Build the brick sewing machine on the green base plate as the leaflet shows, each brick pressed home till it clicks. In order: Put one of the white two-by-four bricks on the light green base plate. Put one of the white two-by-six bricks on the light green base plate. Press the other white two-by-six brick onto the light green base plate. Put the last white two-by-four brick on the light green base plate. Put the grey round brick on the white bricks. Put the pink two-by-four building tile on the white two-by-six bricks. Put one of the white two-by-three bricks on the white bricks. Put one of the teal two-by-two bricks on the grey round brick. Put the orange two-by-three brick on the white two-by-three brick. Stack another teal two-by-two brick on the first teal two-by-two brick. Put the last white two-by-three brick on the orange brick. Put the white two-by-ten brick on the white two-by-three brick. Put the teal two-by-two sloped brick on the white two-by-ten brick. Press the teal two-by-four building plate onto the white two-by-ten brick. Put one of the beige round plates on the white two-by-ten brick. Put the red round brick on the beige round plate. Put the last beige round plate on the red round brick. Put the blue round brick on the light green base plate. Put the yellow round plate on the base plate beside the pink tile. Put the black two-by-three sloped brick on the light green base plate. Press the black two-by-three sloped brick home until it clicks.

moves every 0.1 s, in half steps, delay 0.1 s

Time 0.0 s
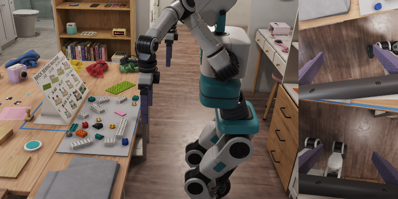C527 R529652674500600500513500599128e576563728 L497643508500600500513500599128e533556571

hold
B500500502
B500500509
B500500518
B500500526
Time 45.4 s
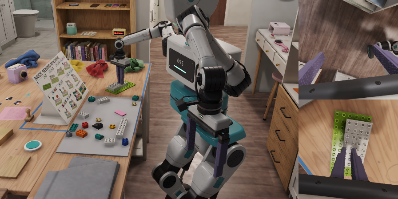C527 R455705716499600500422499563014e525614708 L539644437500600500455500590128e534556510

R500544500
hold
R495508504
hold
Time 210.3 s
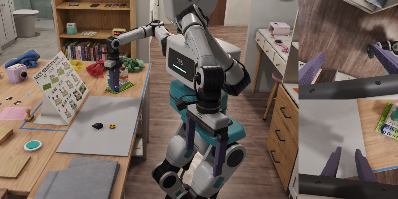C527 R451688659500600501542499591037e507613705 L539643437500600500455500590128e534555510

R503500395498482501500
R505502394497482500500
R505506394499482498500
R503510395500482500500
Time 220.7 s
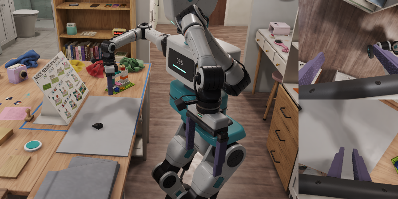C527 R446688641499600500476500597022e494614701 L539643437500600500455500590128e534556510

R484508406497464500500
R484510406498464501500
R486512405500464500500e428518434
R484514406500464500500e433512431
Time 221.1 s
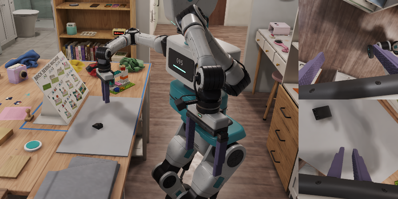C527 R442690617500600500448500585022e473620686 L539643437500600500455500590128e534555510

R484516406498462501500
R486520408498464501500
R486524412498468501500
R488530421498474501500
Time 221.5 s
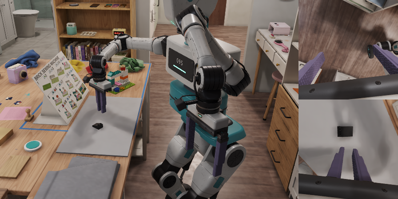C527 R439694600500600500429500570022e463623673 L539643437500600500455500590128e534556510

R491528444498486501500
R494524469500496500500
R499514488
hold
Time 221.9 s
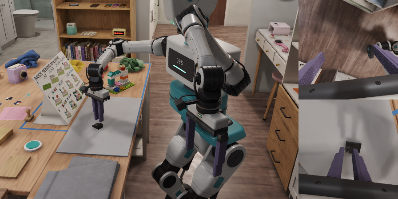C527 R437699589501600500423500563022e457627661 L539643437500600500455500590128e534556510

R500500500
hold
hold
R500504500
R500510500
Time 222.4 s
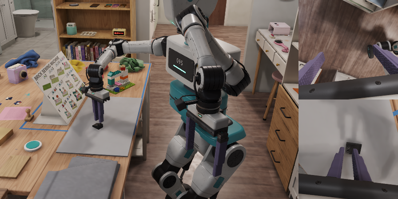C527 R437700589500600500423500563022e457627661 L539643437500600500455500590128e534556510

R500518500500498500500
R500524500
R500520500
R500514500
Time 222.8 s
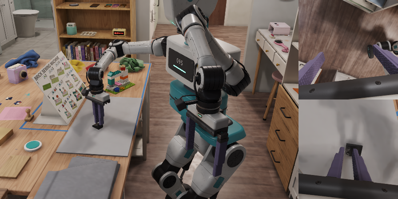C527 R437704589500600500422500563022e457629661 L539643437500600500455500590128e534556510

hold
hold
R500500500500500500479
hold
hold
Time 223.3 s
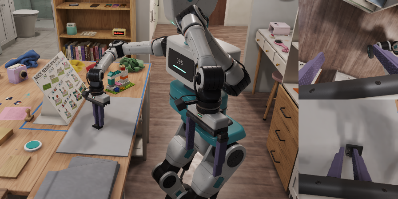C527 R437705589500600500422500563022e457629661 L539643437500600500455500590128e534556510

hold
hold
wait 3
R503490510
R505480524
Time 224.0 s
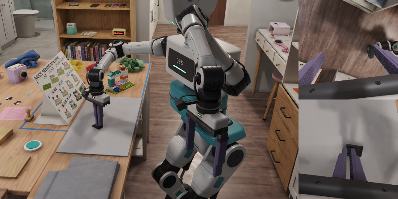C527 R437705589500600500422500563009e458629662 L539643437500600500455500590128e534556510

R511472552498494501500
R518472577500486500500
R523476593500476500500
R525482599502466499500
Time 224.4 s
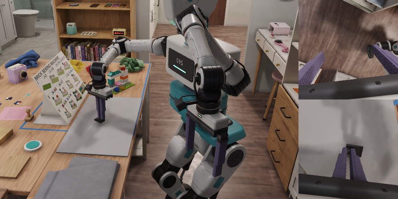C527 R440699602499600499418500557009e465624676 L539643437500600500455500590128e534556510

R526484601502462499500
R524486602502464499500
R524488602502464499500
R526490601502462499500
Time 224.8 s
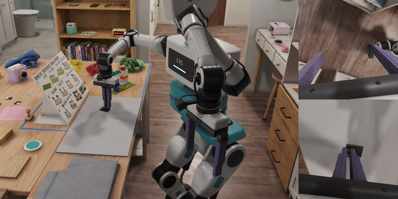C527 R445696622499600499406500535009e477620690 L539643437500600500455500590128e534556510

R524492602502462499500
R524492602502462499500
R524494602500462500500e596474540
R524494602500464500500e593482530
